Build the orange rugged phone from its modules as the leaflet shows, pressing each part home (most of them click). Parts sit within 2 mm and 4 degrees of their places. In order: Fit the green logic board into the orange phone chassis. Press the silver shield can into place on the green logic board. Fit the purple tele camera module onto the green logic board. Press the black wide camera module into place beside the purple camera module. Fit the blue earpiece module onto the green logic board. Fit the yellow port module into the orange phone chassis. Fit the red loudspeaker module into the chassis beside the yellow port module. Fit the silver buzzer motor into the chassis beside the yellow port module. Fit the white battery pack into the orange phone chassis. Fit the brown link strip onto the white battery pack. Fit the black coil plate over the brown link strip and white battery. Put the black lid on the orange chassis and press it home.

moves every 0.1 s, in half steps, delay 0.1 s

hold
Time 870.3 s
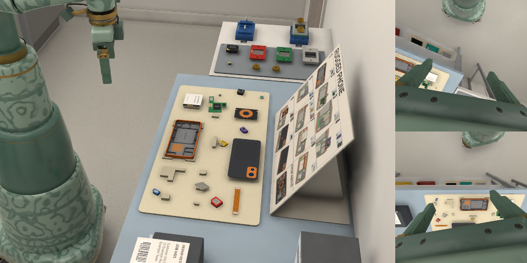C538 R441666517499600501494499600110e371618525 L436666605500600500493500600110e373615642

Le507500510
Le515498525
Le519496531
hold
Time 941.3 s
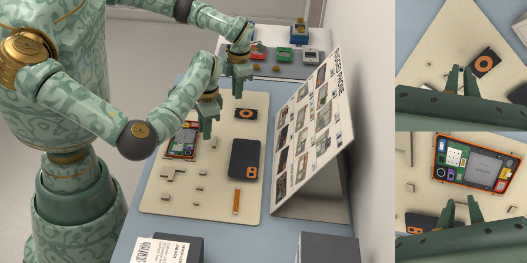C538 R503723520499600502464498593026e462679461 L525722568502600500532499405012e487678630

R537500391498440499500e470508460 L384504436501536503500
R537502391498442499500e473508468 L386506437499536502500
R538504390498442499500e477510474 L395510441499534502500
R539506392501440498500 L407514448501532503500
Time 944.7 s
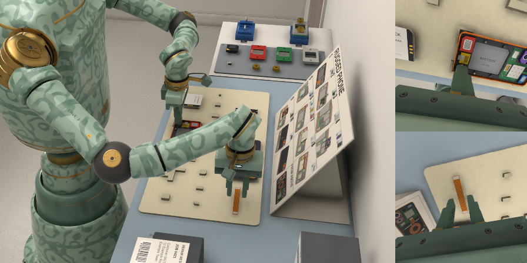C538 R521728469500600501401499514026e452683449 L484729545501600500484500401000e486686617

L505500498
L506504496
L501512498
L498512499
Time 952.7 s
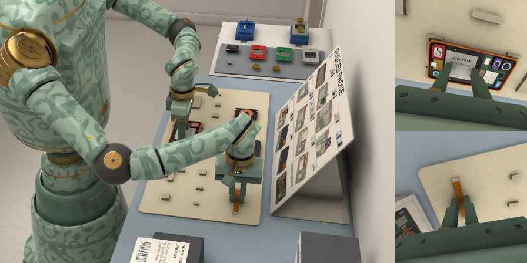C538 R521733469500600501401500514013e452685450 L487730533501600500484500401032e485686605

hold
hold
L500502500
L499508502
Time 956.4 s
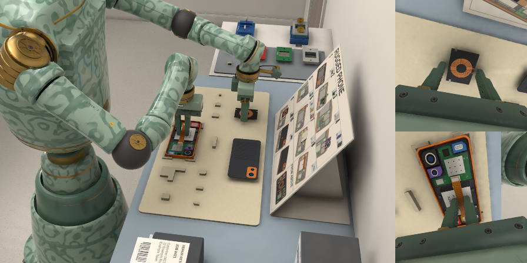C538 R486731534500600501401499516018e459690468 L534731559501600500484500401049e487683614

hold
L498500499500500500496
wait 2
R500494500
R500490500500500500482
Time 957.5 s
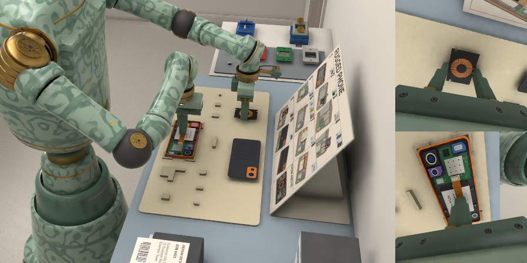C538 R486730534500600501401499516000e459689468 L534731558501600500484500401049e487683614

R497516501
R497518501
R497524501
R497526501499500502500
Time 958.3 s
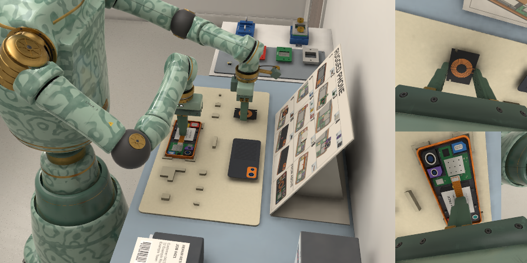C538 R486731534500600501401500516000e459690468 L534731558501600500484500401049e487683614

R511466485502500501540 L502486501
R525468470502500501540 L496474498
R544474448500500500540 L483474490
R561478429500500500540 L468480483
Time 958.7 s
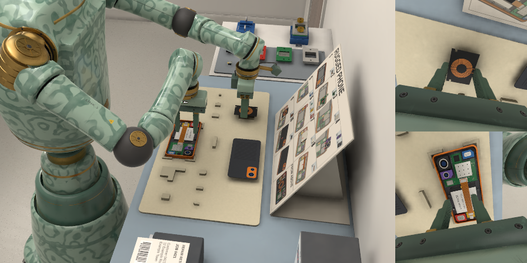C538 R490725529499600501401499516055e460686465 L534728558501600500484500401049e488682614

R574480422500500500524e495488473 L447486471
R582482423e500490487 L429488463
R587486430e506490501 L413492454
R589490440e514490517 L405496448
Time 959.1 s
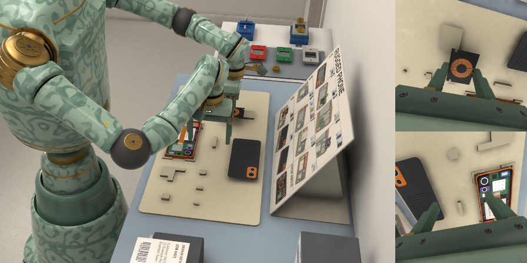C538 R507721513499600501401499516092e460682460 L521725551502600500484500401049e488682615

R585496453e519492531 L400500445
R576500464 L401502448
R557506476 L408506451
R537510486 L419508456
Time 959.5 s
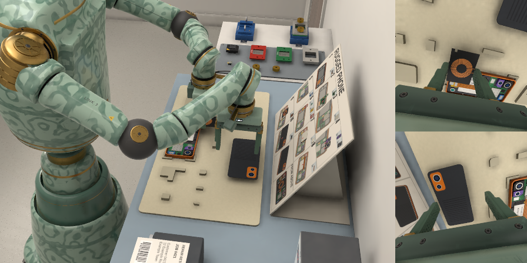C538 R525721503498600502401498516092e464680465 L500725540501600500484500401049e488683611

R519506493 L438512467e490514469
L458512476
L477508487
R499500502
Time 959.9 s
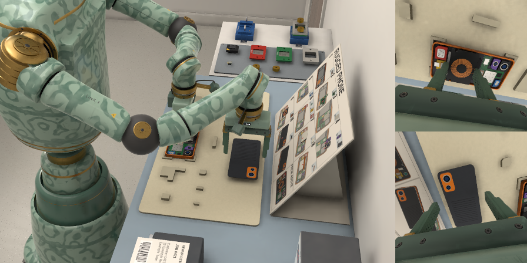C538 R528722501499600501401499516092e465679468 L488728533501600500484500401049e486685605

hold
hold
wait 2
L499504502
L499510502
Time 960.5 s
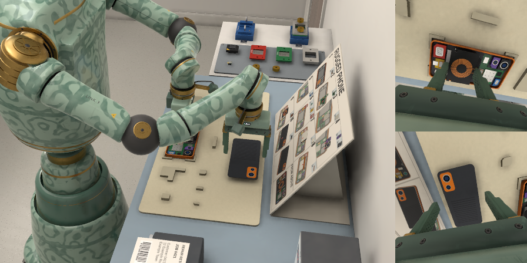C538 R528722501499600501401499516092e465679469 L488728533501600500484500401049e486685605

L500510500
L500506500500500500510
L500502500500500500505
hold
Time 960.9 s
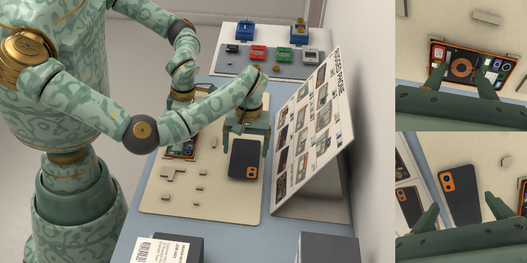C538 R528722501499600501401499516092e465679469 L488730533501600500484500401059e485687605

hold
L497500501
hold
hold
hold
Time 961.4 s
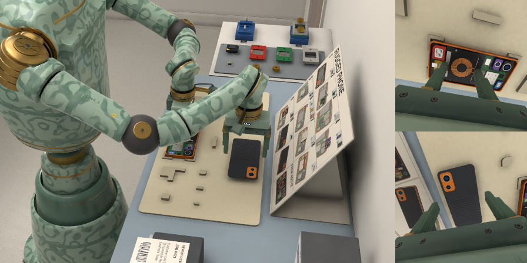C538 R528722502499600501401499516092e465679469 L488730533501600500484500401054e485687605

L500496500
L500492500501500498460
L500494500501500498460
L498498499500500500460
L498498499500500500485
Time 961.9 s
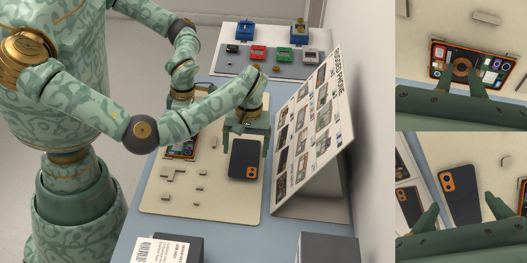C538 R528722501499600501401499516092e465679469 L488729533501600500484500401015e485686605

hold
hold
L499500502
L500508500
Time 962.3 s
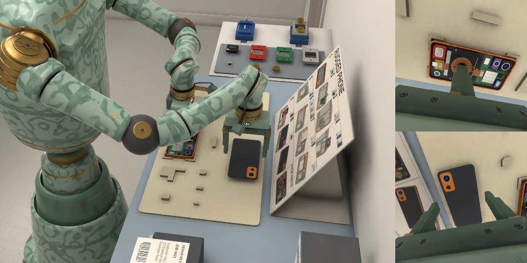C538 R528722501499600501401499516092e465679469 L488729533501600500484500401000e485686604

L500514500
hold
hold
hold
hold
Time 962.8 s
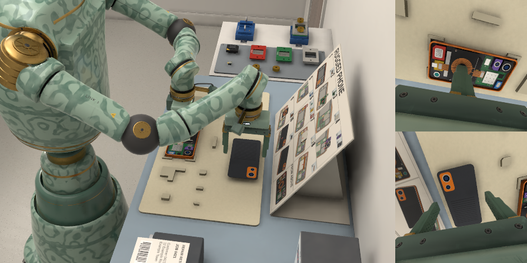C538 R528722502499600501401499516092e465679469 L488730533501600500484500401000e485686605

R502506510 L497492501
R506512520 L498474504500500500540
R506520525 L502462514500500500540
R503524523 L502458529500500500540
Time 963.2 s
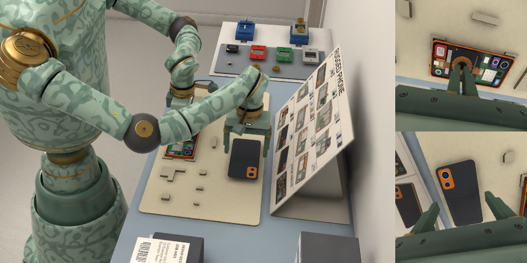C538 R529724504499600501401499516092e466680470 L488726533501600500484500401021e486684605

R500518513 L503452552500500500540
L505448571500498500540e515464568
L505446584499498502534e511464582
L506448593e506460588
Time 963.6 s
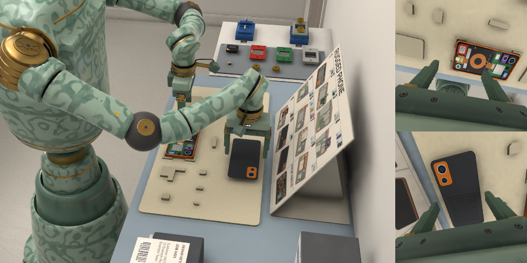C538 R530727507499600501401499516092e466681474 L489716546502600499485500401101e490677615

L506454597e497460593
L507458596e487464591
L506468588e479472583
L505478579e476480572
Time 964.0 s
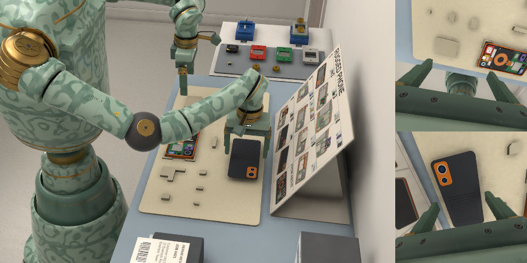C538 R530727507499600501401499516092e466681473 L490706567501600499485499401109e489669635

L504492559
L501502540
L502504521
hold
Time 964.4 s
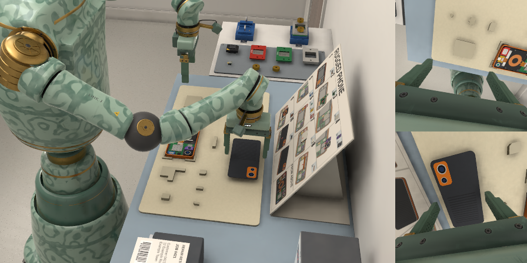C538 R530728507499600501401499516092e466681473 L491705578501600499485499401109e484667648

hold
hold
R499510502
R497518503
R497518503
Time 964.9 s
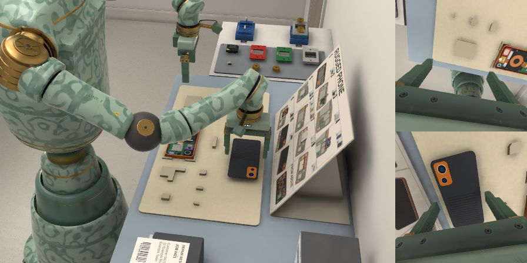C538 R530728507499600501401499516092e466681474 L491705578501600500485500401109e484667649

R499512502
hold
hold
R498500499498500499484
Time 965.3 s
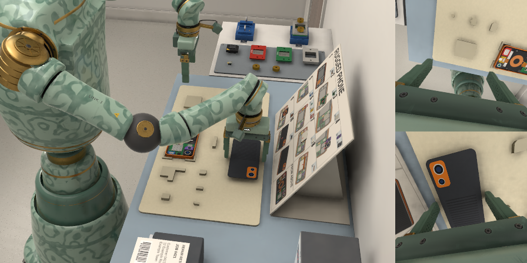C538 R529731507499600501401499516092e465683474 L491705578501600500485500401109e484667649

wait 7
R498500499
hold
hold
R498488499
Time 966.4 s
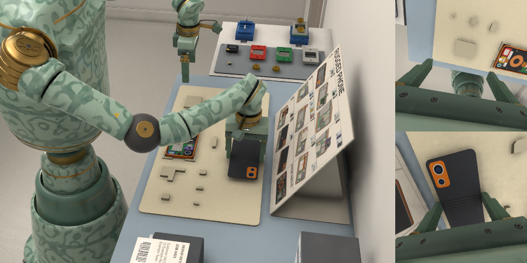C538 R529731507500600501401500516079e465683474 L491705578501600500485500401109e484667649

R496476500
R485474509
R467480518
R446484532
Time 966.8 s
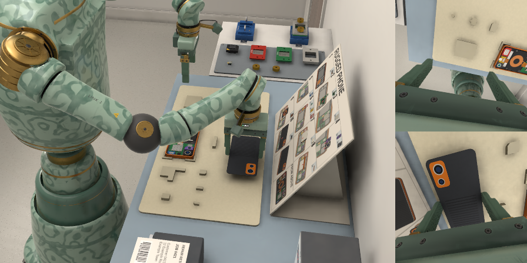C538 R528728508500600500401500516079e465682473 L491705578501600500485500401109e484667649

R427486544502500501500
R412492552
R403496557
R407500554e490510489
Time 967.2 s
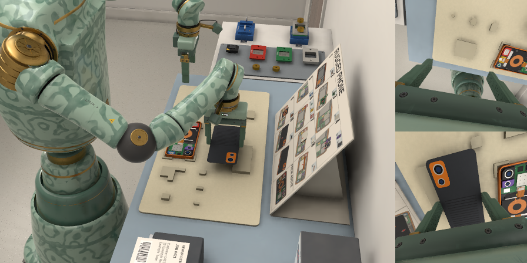C538 R513725516501600501401501516079e462685467 L491705578501600500485500401109e484667649

R417504547e493510497
R437508537e496508500
R458510525e497508503
R478508514
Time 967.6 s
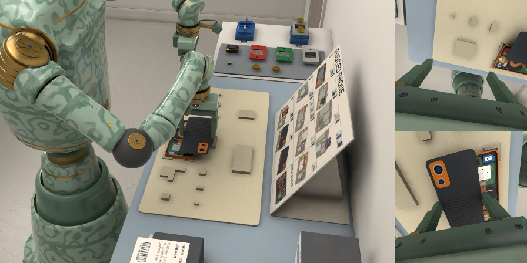C538 R496726526500600501401500516079e460687465 L491705578501600500485500401109e484667649

hold
hold
R498498499
hold
hold
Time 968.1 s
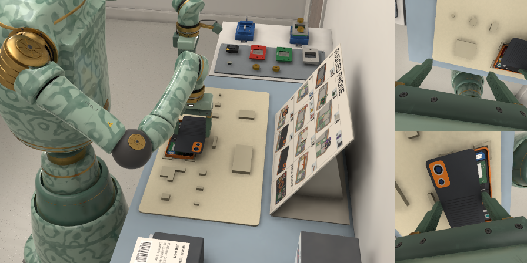C538 R493726528500600501401500516079e459687465 L491705578501600500485500401109e484667649

R488498503
R476498504
R471502506
R472508507
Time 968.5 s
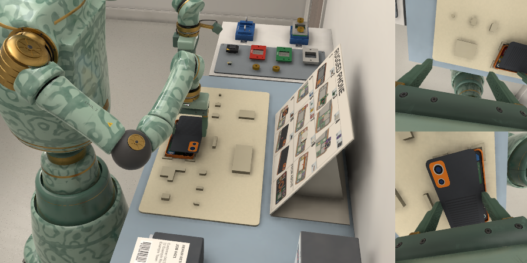C538 R490726529500600501401500516079e459687465 L491705578501600500485500401109e484667649

R483512503
R495514502
R500512500
R500508500500500500510
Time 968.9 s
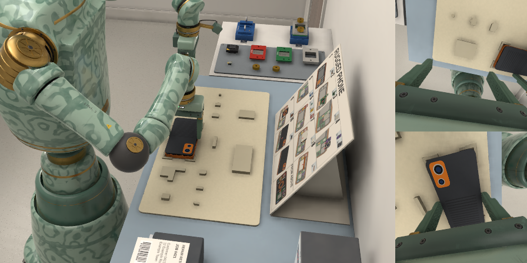C538 R487729529500600501401499516079e458689464 L491705578501600500485500401109e484667649

R498504499500500500508
hold
hold
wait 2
R500494500
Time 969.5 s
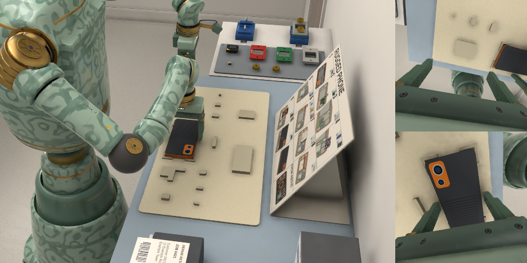C538 R487730529500600501401499516087e457690464 L491705578501600500485500401109e484667649

R500490500500500500460
R500492500500500500460
R500496500500500500460
R500498500500500500460
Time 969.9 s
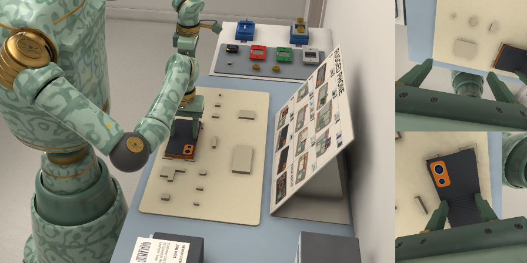C538 R487729529499600501401499516047e458689464 L491705578501600500485500401109e484667649

R497500501500500500460
R497500501500500500484
hold
R500506500
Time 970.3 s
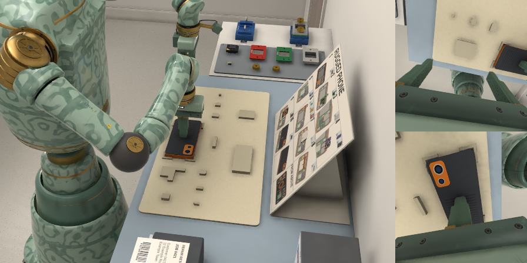C538 R487729529499600501401499516000e458689464 L491705578501600500485500401109e484667649

R498516499e489518506
R498520499
R496526498
R496528498
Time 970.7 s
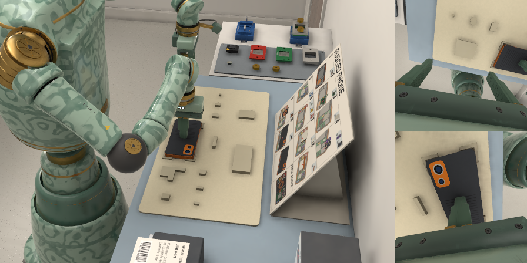C538 R487730529500600501401500516000e457690465 L491705578501600500485500401109e484667649

hold
hold
R498502499
R497478497499500502540
R491456485500500500540
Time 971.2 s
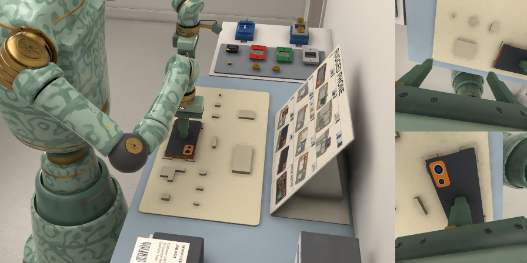C538 R487729529500600501401499516000e457690465 L491705578501600500485500401109e484667649

R483448470500500500540
R473446448500500500540e493460444
R469442429500500500540e481456427
R462440414499498502538e467450414
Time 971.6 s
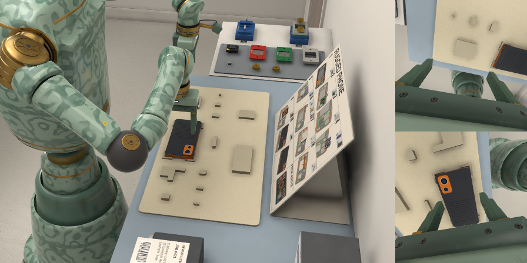C538 R483718521500600501401500516083e458682456 L491705578501600500485500401109e484667649

R457442407e453448410
R458452410e444458417
R462468421
R472486441
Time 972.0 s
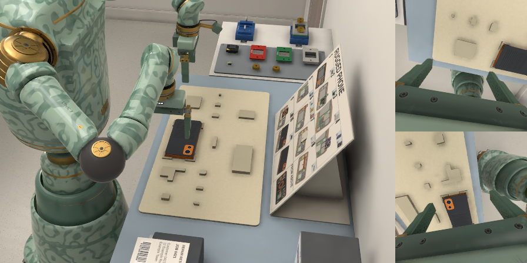C538 R474707501500600501401500515110e449671438 L491705578501600500485500401109e484667649

R482498459
R490502478
R496500494500500500500
hold
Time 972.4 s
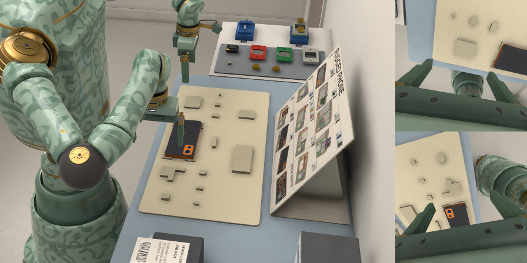C538 R471706494500600501401500515110e440669431 L491705578501600500485500401109e484667649

R500500500
hold
hold
hold
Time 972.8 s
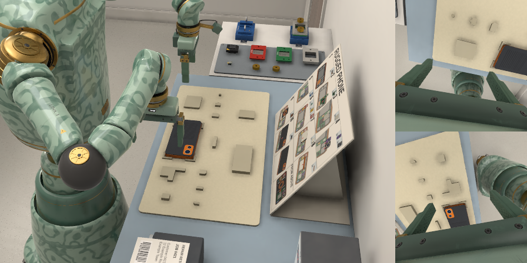C538 R471706494500600501401500515110e440669430 L491705578501600500485500401109e484667649

hold
hold
hold
hold
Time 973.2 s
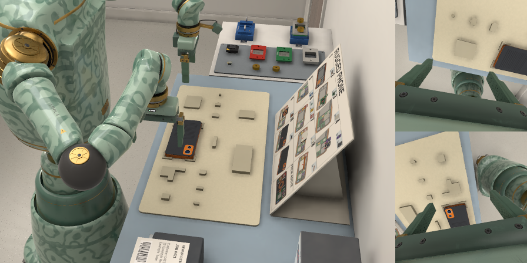C538 R471706494500600501401500515110e440669430 L491705578501600500485500401109e484667649

done
